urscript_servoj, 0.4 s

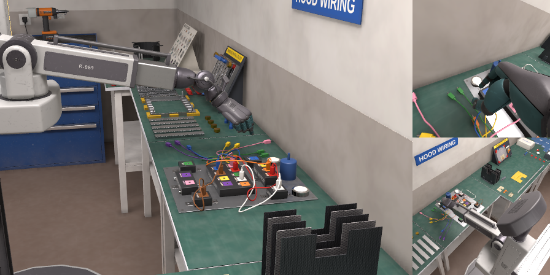R joints -2 79 108 -24 -40 74, 775 -4 113, 34 28 -90, 63 -77 -1, 13, tips 15 25 122, 15 69 123, 6 37 87, -8 32 78, -18 33 70. Torso joints 698. Base. Camera 371 -1678 678, 15 93 -33, 99 -15 0
servoj([-0.0285, 1.3795, 0.108, -0.4142, -0.6942, 1.2960])
rq_move(221)
set_thumb([0.015, 0.025, 0.122])
set_index([0.015, 0.069, 0.123])
set_middle([0.006, 0.037, 0.087])
set_ring([-0.008, 0.032, 0.078])
set_little([-0.018, 0.033, 0.070])
set_torso([0.698])
set_base([0.000, 0.000, 0.0000])

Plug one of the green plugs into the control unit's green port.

servoj([-0.1588, 1.2952, 0.142, -0.8569, -0.7636, 2.1278])
set_thumb([0.015, 0.026, 0.122])
set_little([-0.018, 0.033, 0.071])
set_base([0.000, 0.000, -0.0002])
